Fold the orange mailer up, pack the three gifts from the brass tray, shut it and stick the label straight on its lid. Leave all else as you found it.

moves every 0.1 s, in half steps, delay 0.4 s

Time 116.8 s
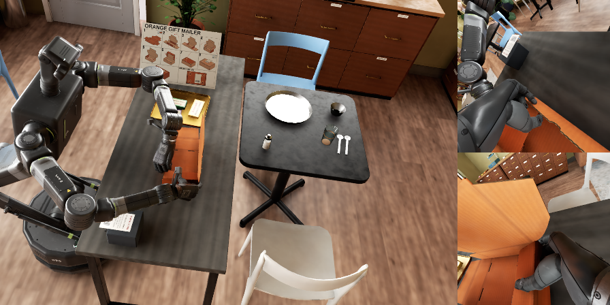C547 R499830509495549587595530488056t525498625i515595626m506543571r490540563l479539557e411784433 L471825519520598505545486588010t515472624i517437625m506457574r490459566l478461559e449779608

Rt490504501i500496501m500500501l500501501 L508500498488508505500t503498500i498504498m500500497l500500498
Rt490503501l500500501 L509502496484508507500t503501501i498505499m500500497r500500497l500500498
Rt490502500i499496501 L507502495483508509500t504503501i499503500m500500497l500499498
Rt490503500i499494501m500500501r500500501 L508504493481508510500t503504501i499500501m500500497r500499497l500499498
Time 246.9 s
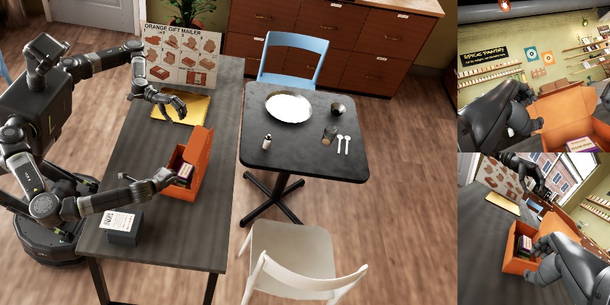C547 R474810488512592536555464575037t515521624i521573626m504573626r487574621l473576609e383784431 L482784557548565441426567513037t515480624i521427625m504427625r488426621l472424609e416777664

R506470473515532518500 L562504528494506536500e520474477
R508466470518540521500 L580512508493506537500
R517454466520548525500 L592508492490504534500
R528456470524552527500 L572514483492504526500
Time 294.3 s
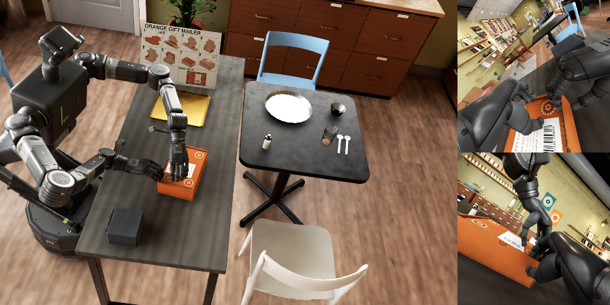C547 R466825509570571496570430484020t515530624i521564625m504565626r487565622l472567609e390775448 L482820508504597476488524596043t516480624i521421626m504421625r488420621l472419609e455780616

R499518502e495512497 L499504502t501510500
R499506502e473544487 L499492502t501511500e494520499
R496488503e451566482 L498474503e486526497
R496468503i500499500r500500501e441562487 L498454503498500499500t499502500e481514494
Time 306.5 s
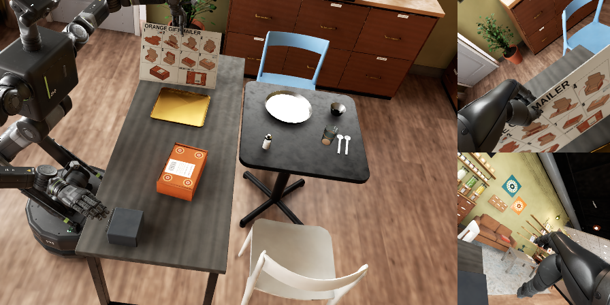C547 R424789435565564460555423466096t515488623i521606624m504606626r488607621l472604602e311747437 L474780718509595472483473405000t515461624i521446625m504448625r487450622l472449609e387739702

hold
hold
hold
hold
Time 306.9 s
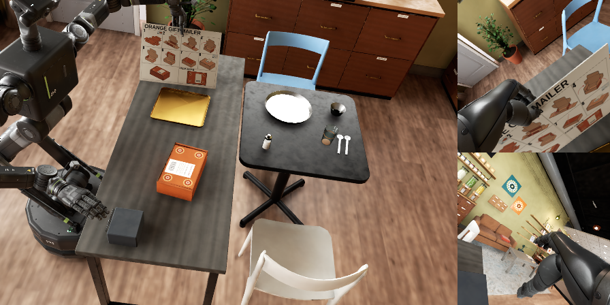C547 R424788435565564460555423466096t515488623i521606624m504606626r488607621l472604602e311747437 L474780718509595472483473405000t516460624i521446625m503449626r488451622l472450609e387739702

hold
hold
hold
hold
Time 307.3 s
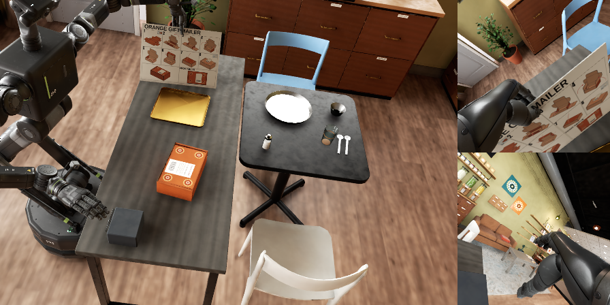C547 R424788435565564460555423466096t515488623i521606624m504606626r488607621l472604602e311747437 L474780718509595472483473405000t516460624i520446625m504449626r488451622l472450609e387739702

hold
hold
Lt501481492m501507496l501501500
hold
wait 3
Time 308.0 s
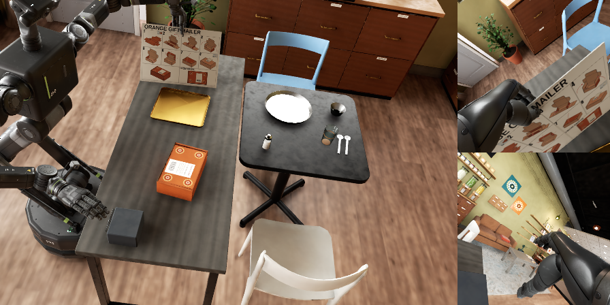C547 R424788435565564460555423466096t515488623i521606624m504606626r488607621l472604602e311747437 L474780718509595472483473405000t516460624i520446625m504449625r488451622l473451609e387739702

hold
hold
hold
hold
Li500510496l499500500
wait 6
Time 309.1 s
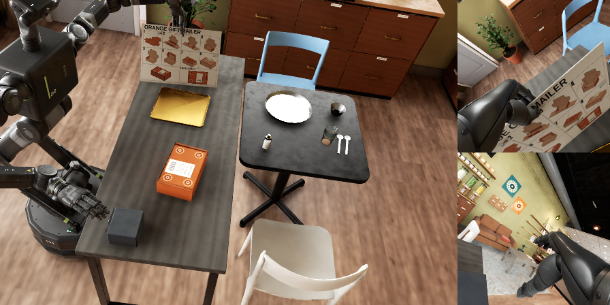C547 R424788435565564460555423466096t515488623i521606624m504606626r488607621l472604602e311747437 L474780718509595472483473405000t516460624i521446625m505449625r488451622l472451609e387739702

L502490485504500500500
L501476470507500499500t500482492r500504498l501500499
L498454451513500498500
L498434435515502497500
L495422419515506497500
L490424412513510498500
L482438405507518499500
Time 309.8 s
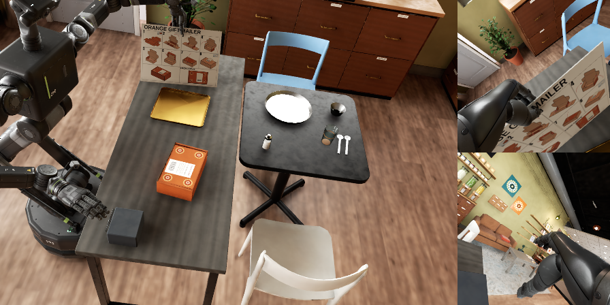C547 R424788435565564460555423466096t515488623i521606624m504606626r488607621l472604602e311747437 L474776713510597476483478404000t516460624i521446625m505449625r487452622l473451609e387739702

L476454399503526499500
L471468392500530500500
L470478398500530500500
L478488425499524502500
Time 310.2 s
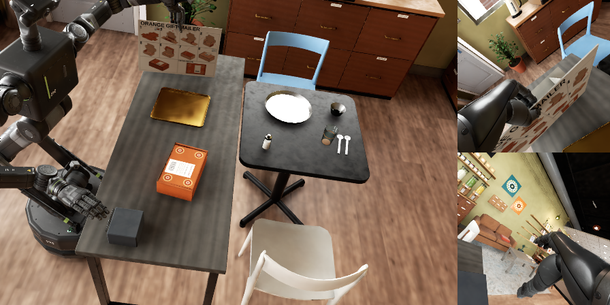C547 R424789435565564460555423466096t515488623i521606624m504606626r488607621l472604602e311747437 L471762695511598485476488404000t516460624i521446625m505450625r487454621l473451608e390742701

L487492454499516502500
L493496471499510502500
L496496475500508500500
L496496475498508499500
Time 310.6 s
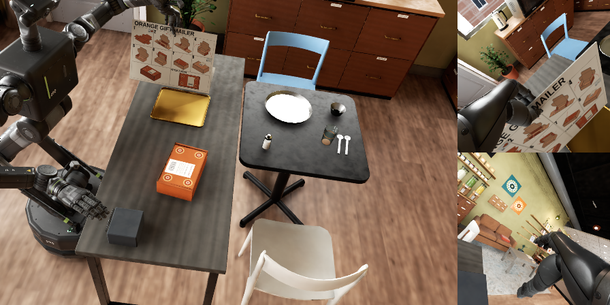C547 R424789434565564460555423466096t515488623i521606624m504606626r488607621l472604602e311747437 L465757676508598484457489410000t516460624i521446625m505449625r487453621l473451608e392743700

L494494474497508501500
L492494473499508502500t499482493m500507496e508500498
L492494473500508500500e508500498
L493494468500510500500
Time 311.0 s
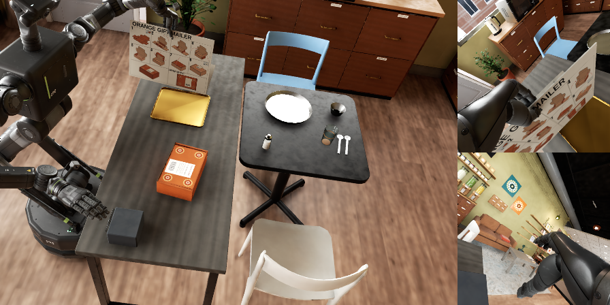C547 R424789435565564460555423466096t515488623i521606624m504606626r488607621l472604602e311747437 L463757670507598483451489413000t516460624i521446625m505449625r487453621l473451608e394744700

L491494463500512500500
L490492460500512500500
L490492457502512501500
L490492457501512503500
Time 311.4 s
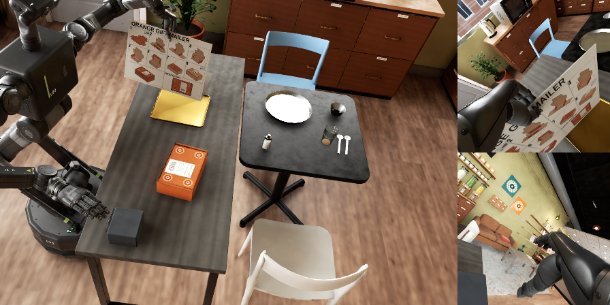C547 R424789434565564460555423466096t515488623i521606624m504606626r488607621l472604602e311747437 L462756665506598483447488416000t516460624i521446625m504450625r487454621l473451608e395744699

L487490445500516500500
L482490419500524500500
Re501500498 L477490398500530500500e538470478
L478488389500532500500t498482492e545464473
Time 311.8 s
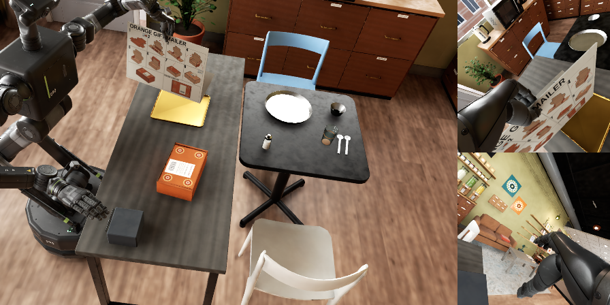C547 R424789435565564460555423466096t515488623i521606624m504606626r488607621l472604602e311747437 L459756656504598482439489422000t516460624i521446625m504450625r487454621l473451608e397742698

L478488389499534502500
L480492388499534502500
L485494388498534499500
L488496387498534499500e559466444
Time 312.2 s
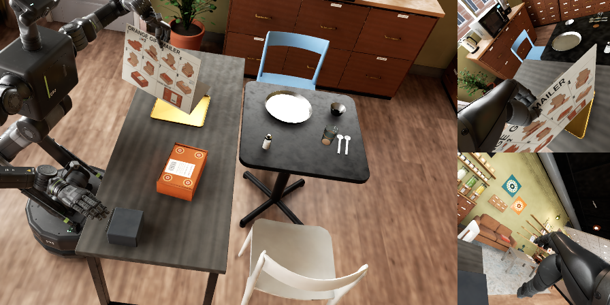C547 R424789434565564460555423466096t515488623i521606624m504606626r488607621l472604602e311747437 L454754637501598482425489435000t516460624i521446625m504450625r487454621l473451608e405736694

L489496388499534502500e550452443
L491496389499532502500e546448439
L489496388498532499500
L488498387498534499500
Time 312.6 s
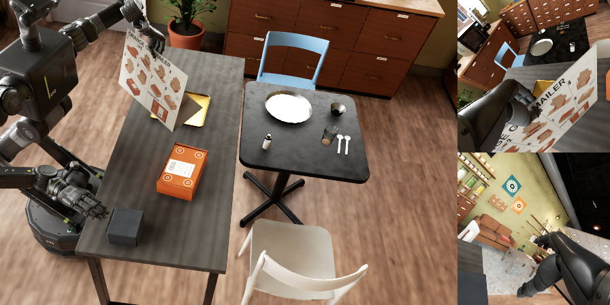C547 R424789434565564460555423466096t515488623i521606624m504606626r488607621l472604602e311747437 L450753613496598482411489456000t516460624i521446625m504450625r487454621l473451608e418730683

L489500388498534499500
L488500390498532499500
L486502391500532500500e539482414
L484504390499532502500e533482413
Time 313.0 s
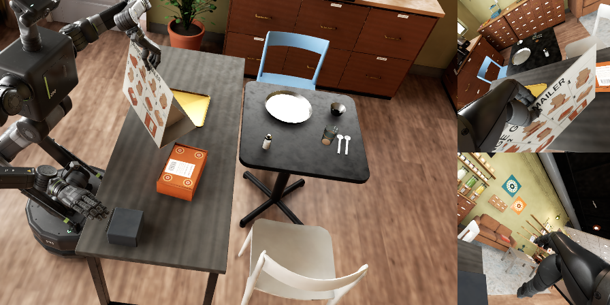C547 R424789434565564460555423466096t515488623i521606624m504606626r488607621l472604602e311747437 L448753593493598484404489475000t516460624i521446625m504450625r487454621l473451608e425723673

L481508391497532501500
L480512392498532499500
L477518398498532499500
L476524404498530499500
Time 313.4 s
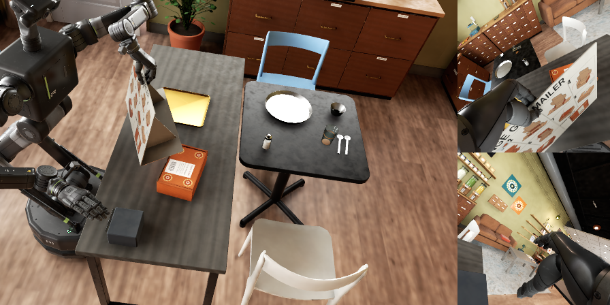C547 R425789434565564460555424466096t515488623i521606624m504606626r488607621l472604602e311747437 L444754566488598487401488501000t516460624i521446625m504450625r487454621l473451608e436718650

L477522423498524499500
L484516447498516499500
L489508471498510499500
L496502491
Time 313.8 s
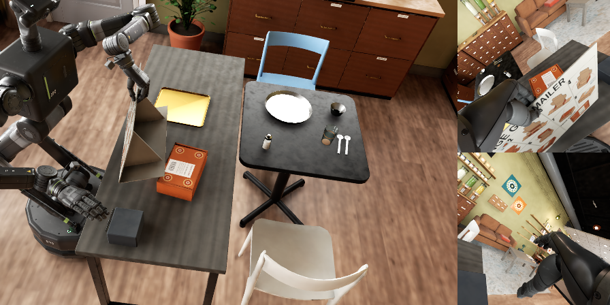C547 R424789434565565460555424466096t515488623i521606624m504606626r488607621l472604602e311747437 L439759544485598489404488524000t516460624i521446625m504450625r487453621l473451608e441719632

hold
Lt497482493r501501500
hold
hold
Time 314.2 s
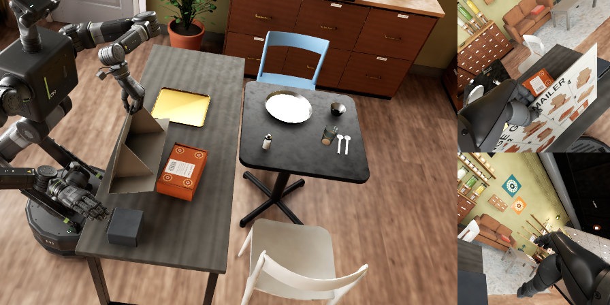C547 R425789434565564460555424466096t515488623i521606624m504606626r488607621l472604602e311747437 L436761535485598490406489533000t516460624i521446625m504450625r487453621l473451608e442721625

hold
L499498506
L498498508e496490503
Le497492501
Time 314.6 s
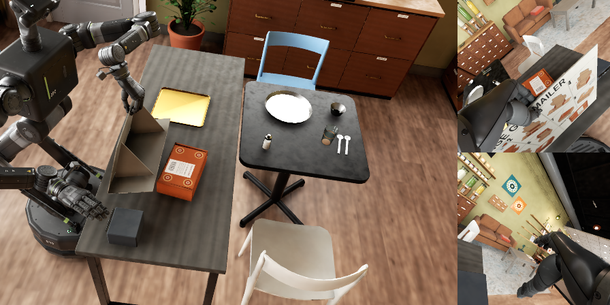C547 R425789434565564460555424466096t515488623i521606624m504606626r488607621l472604602e311747437 L436762536485598490406489532000t515460624i521446625m504450625r488453621l473451608e442721625

hold
hold
L499496502
hold
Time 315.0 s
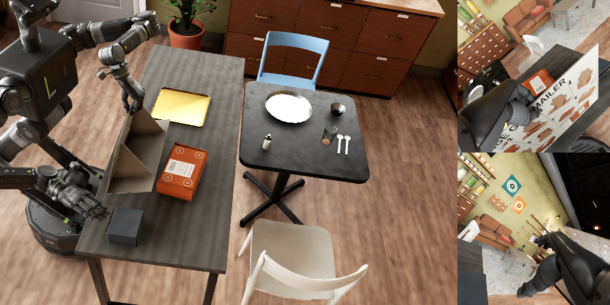C547 R425789434565564460555424466096t515488623i521606624m504606626r488607621l472604602e311747437 L436762536485598490406489532000t515460624i521446625m504450625r488453622l473451608e442720626

hold
hold
hold
hold
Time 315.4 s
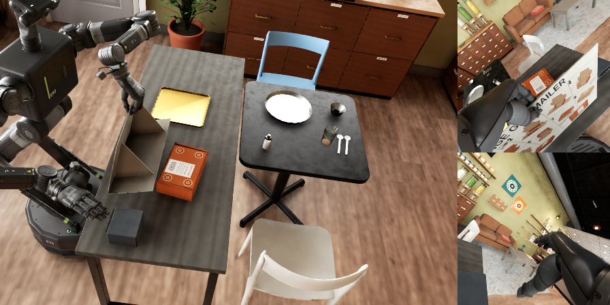C547 R425789434565564460555424466096t515488623i521606624m504606626r488607621l472604602e311747437 L436762536485598490406489532000t515460624i521446625m504450625r488453622l473451608e442720626

hold
hold
hold
hold
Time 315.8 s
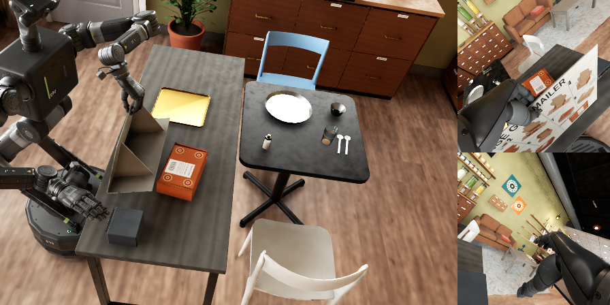C547 R425789434565564460555424466096t515488623i521606624m504606626r488607621l472604602e311747437 L436762536485598490406489532000t515460624i521446625m504450625r488453622l473451608e442720626

hold
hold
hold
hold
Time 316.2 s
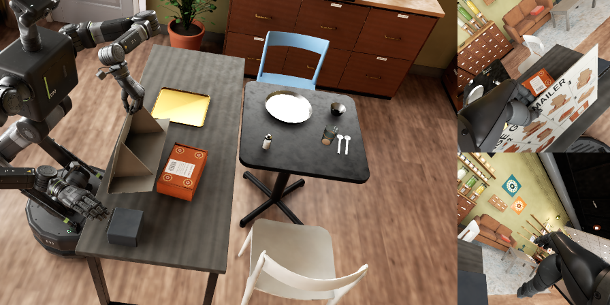C547 R425789434565564460555424466096t515488623i521606624m504606626r488607621l472604602e311747437 L436762536485598490406489532000t515460624i521446625m504450625r488453622l473451608e442720626

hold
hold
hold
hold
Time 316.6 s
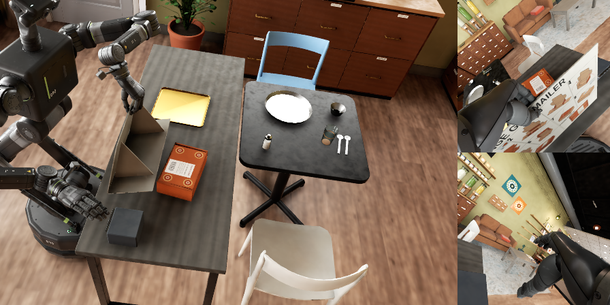C547 R425789434565564460555424466096t515488623i521606624m504606626r488607621l472604602e311747437 L436762536485598490406489532000t515460624i521446625m504450625r488453622l473451608e442720626

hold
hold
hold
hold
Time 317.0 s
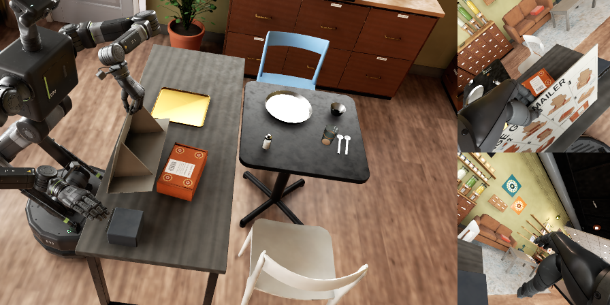C547 R425789434565564460555424466096t515488623i521606624m504606626r488607621l472604602e311747437 L436762536485598490406489532000t515460624i521446625m504450625r488453622l473451608e442720626

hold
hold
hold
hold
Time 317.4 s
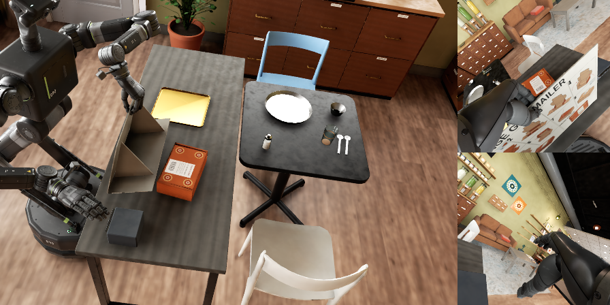C547 R425789434565564460555424466096t515488623i521606624m504606626r488607621l472604602e311747437 L436762536485598490406489532000t515460624i521446625m504450625r488453622l473451608e442720626

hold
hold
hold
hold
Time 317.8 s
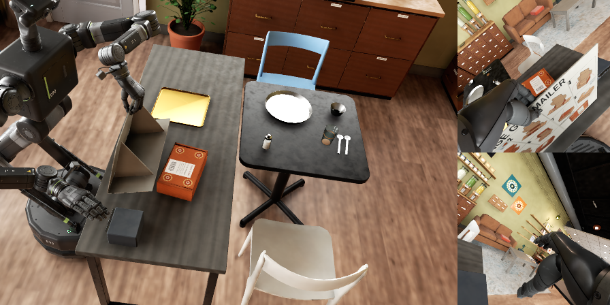C547 R425789434565564460555424466096t515488623i521606624m504606626r488607621l472604602e311747437 L436762536485598490406489532000t515460624i521446625m504450625r488453622l473451608e442720626

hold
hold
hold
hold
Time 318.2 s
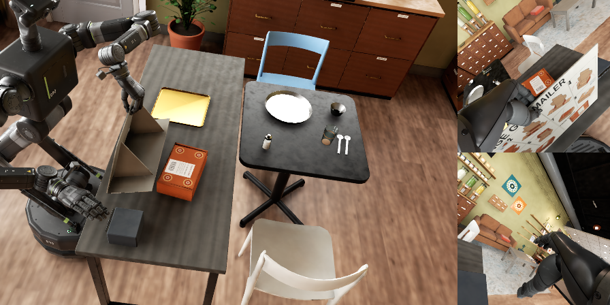C547 R425789434565564460555424466096t515488623i521606624m504606626r488607621l472604602e311747437 L436762536485598490406489532000t515460624i521446625m504450625r488453622l473451608e442720626

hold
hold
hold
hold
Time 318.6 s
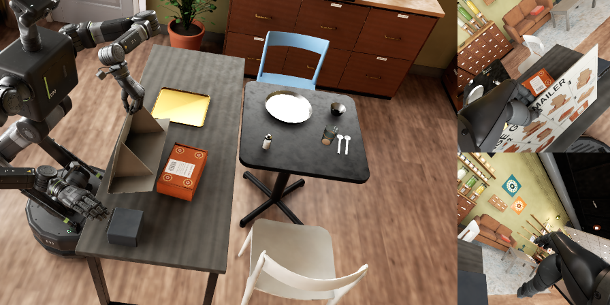C547 R425789434565564460555424466096t515488623i521606624m504606626r488607621l472604602e311747437 L436762536485598490406489532000t515460624i521446625m504450625r488453622l473451608e442720626

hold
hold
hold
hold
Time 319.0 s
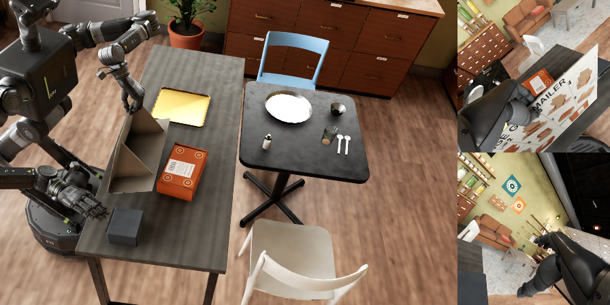C547 R425789434565564460555424466096t515488623i521606624m504606626r488607621l472604602e311747437 L436762536485598490406489532000t515460624i521446625m504450625r488453622l473451608e442720626

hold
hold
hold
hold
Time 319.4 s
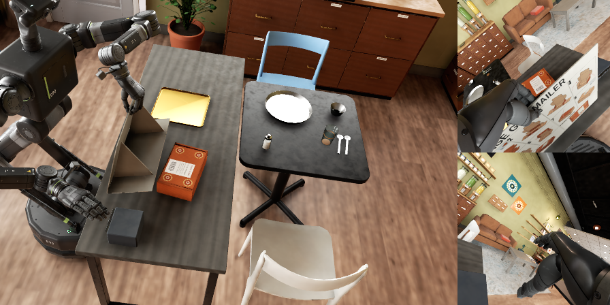C547 R425789434565564460555424466096t515488623i521606624m504606626r488607621l472604602e311747437 L436762536485598490406489532000t515460624i521446625m504450625r488453622l473451608e442720626

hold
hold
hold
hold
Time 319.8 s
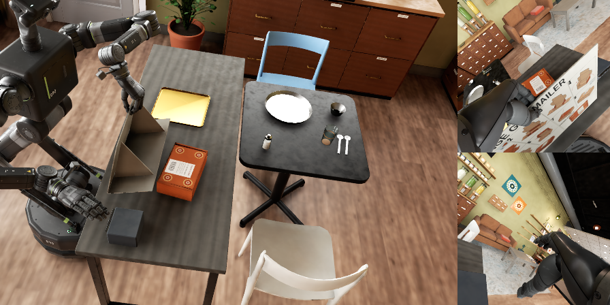C547 R425789434565564460555424466096t515488623i521606624m504606626r488607621l472604602e311747437 L436762536485598490406489532000t515460624i521446625m504450625r488453622l473451608e442720626

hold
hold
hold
L485502506500514500500
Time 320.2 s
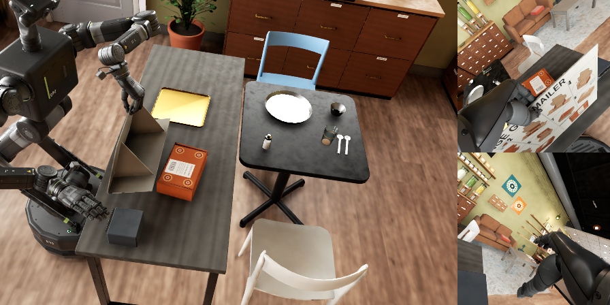C547 R425789434565564460555424466096t515488623i521606624m504606626r488607621l472604602e311747437 L436762536485598490406489532000t515460624i521446625m504450625r488453622l473451608e442720626

L473508508500524500500
L477520508500520500500
L493528505
L499532502
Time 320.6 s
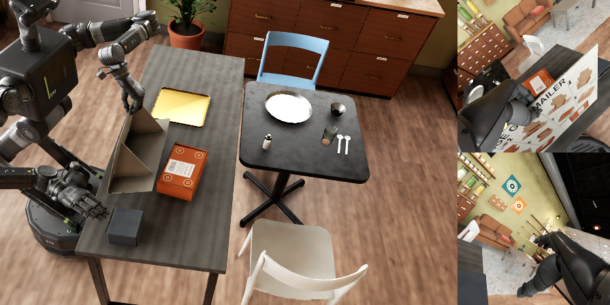C547 R425789434565564460555424466096t515488623i521606624m504606626r488607621l472604602e311747437 L435762536485598490407489535000t515460624i521446625m504450625r488453621l473451608e442720626

L501528503
L502522501
L506518501502500501500
L514512499503500504500
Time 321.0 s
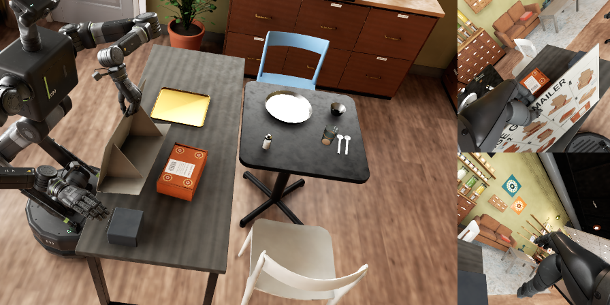C547 R424789434565564460555424466096t515488623i521606624m504606626r488607621l472604602e311747437 L432768537484598492411489543000t515460624i521446625m504450625r488453622l473451608e443724627

L524508498502500505500
L531506497502500505500t499482493r500502499
L537508496503500506500
L540510495503500506500
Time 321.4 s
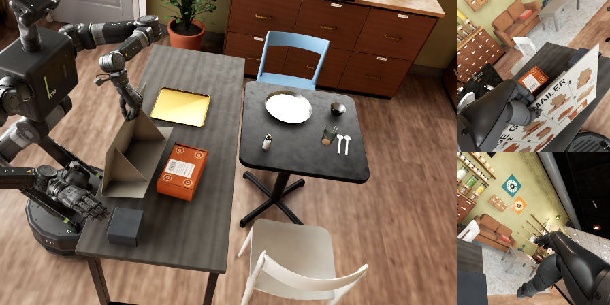C547 R424789434565564460555424466096t515488623i521606624m504606626r488607621l472604602e311747437 L434772537483598493411487543000t515460624i521446625m504450625r488453622l473451608e444727627

L540510495502500505500e501504494
L537512496503500506500
L534512496503500506500
L532512495503500506500
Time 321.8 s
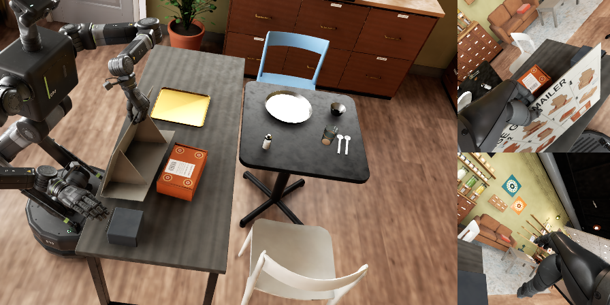C547 R425789434565564460555424466096t515488623i521606624m504606626r488607621l472604602e311747437 L441775535478597495411482543000t515460624i521446625m504449625r488453622l473451608e444730627

L529512498502500505500
L523514499503500504500
L519512499
L509506500502500501500
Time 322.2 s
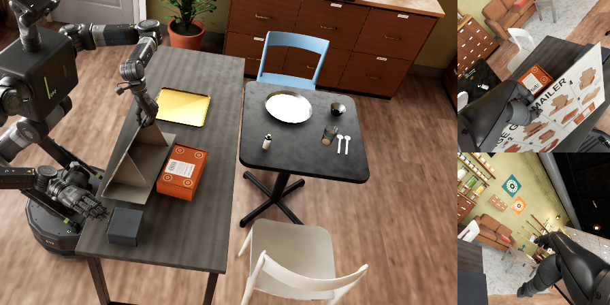C547 R425789434565564460555424466096t515488623i521606624m504606626r488607621l472604602e311747437 L449777534473596497413477543000t515460624i521446625m504449625r487452622l473451608e445732625

hold
hold
hold
hold
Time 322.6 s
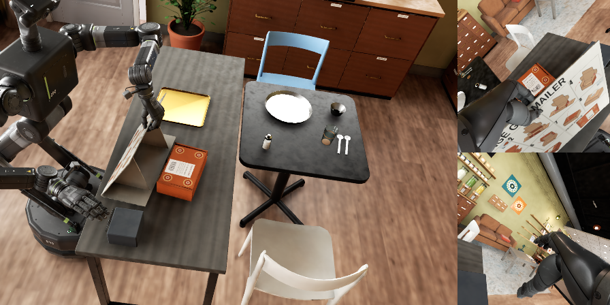C547 R425789434565564460555424466096t515488623i521606624m504606626r488607621l472604602e311747437 L453780533471596498413475542000t515460624i521446625m504449625r487452622l473451608e445733624

hold
hold
hold
hold
hold
hold
hold
Lt498483493r501504498
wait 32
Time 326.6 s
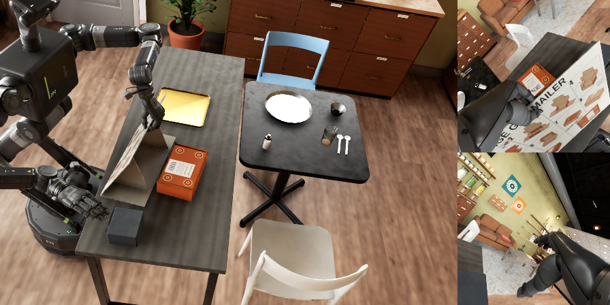C547 R425789434565564460555424466096t515488623i521606624m504606626r488607621l472604602e311747437 L453780533471596499413474543000t515460624i521445625m503449625r487452622l473451608e445733624

hold
hold
hold
hold
Lr501505497
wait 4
Lt499484494i500509497m500506497r501504498
Lt499492497i500504498m500503498r500502499
Lt500501500i499500500m501500500r500499500
Li499499500m500499500l500499500
Lt500502500i500499500m500498500r500498500l500498500
Lt500502500i500498500m500498500r500498500l500497500
Lt500503500i500497500m500497500r500497500l500496500
Lt500509500i500490500m500489500r501490500l499489500
Lt500514500i500484499m500489499r500478501l499481501
Lt500517500i501478498m500486499r500477500l500479501
Lt500518500i500479499m500486500r500478499l500480501
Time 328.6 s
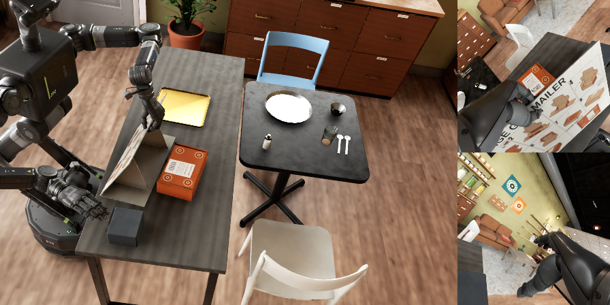C547 R425789434565564460555424466096t515488623i521606624m504606626r488607621l472604602e311747437 L453780533471596499413474542003t515463624i521443626m504446625r487450622l473449608e445733624

Lt500519500i500483500m500483501r500486499l499480500
Lt500519500i500486501m500480501r500483500l500482498
Lt500518500i500489501m500481501r500484500l501484496
Lt500514500i500485500m500479500r500483500l501486494
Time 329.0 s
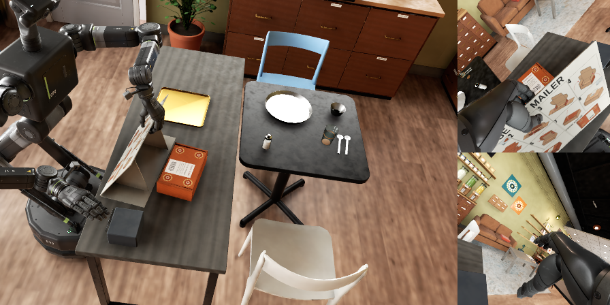C547 R425789434565564460555424466096t515488623i521606624m504606626r488607621l472604602e311747437 L453780533471596499413474542035t515478624i521424624m504433625r487428622l472428610e445733624

Lt500514498i500488499m500481499r500486500l500488494
Lr500491500l500492496
Lr500493499
Li500499500
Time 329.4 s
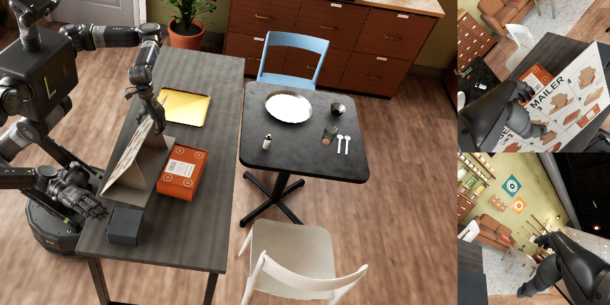C547 R425789434565564460555424466096t515488623i521606624m504606626r488607621l472604602e311747437 L453780533471596499413474542078t515500625i521405625m504409626r487407622l472406607e445733624

Lt500501500
Lr500499500
hold
hold
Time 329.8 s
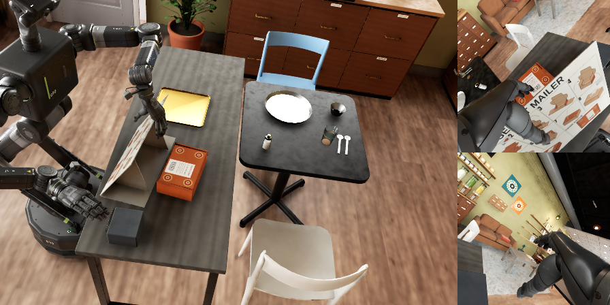C547 R425789434565564460555424466096t515488623i521606624m504606626r488607621l472604602e311747437 L453780533471596499413474542096t515511623i521395624m504394625r487395622l472397603e445733624

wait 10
L502498501
L506494501
L512484500
L516472500
L520448513498496495500
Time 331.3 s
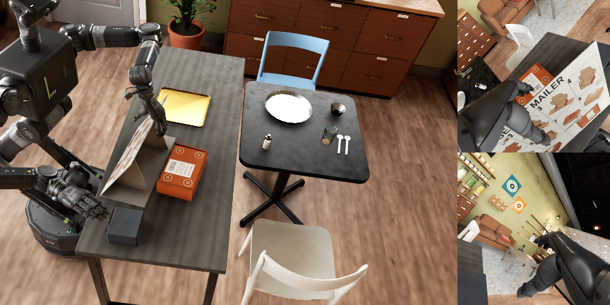C547 R425789434565564460555424466096t515488623i521606624m504606626r488607621l472604602e311747437 L453780533471596499413474542096t515512623i521394624m504393625r487393621l472396602e445733624

L522422538496490486500
L515420575493484471500e484452574
L498446609491478458500
L486474627491476454500
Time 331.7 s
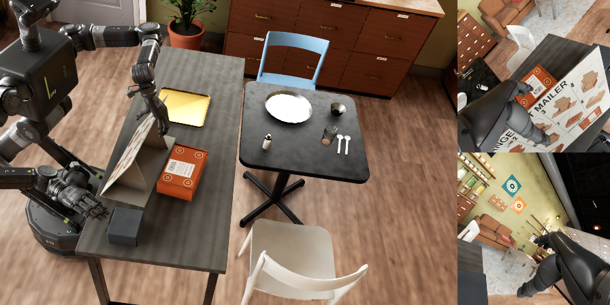C547 R425789434565564460555424466096t515488623i521606624m504606626r488607621l472604602e311747437 L456774533472596498412475542096t515512623i521394624m504393625r487393621l472396602e445731624

L481484632492476457500
L481494632494482467500
L485502629496488479500e444518624
L488512628499494490500
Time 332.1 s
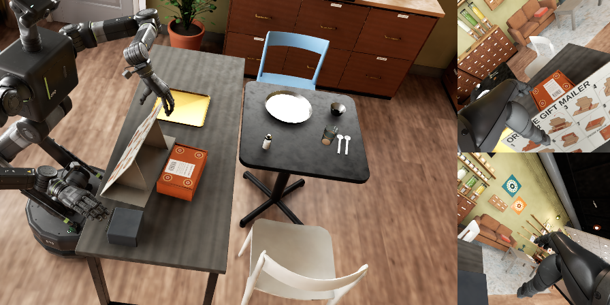C547 R425789434565564460555424466096t515488623i521606624m504606626r488607621l472604602e311747437 L459763549495599491405498531096t515512623i521394624m504393625r487393621l472396602e442725637

L487516630
L486520632
L486518632
L487520630
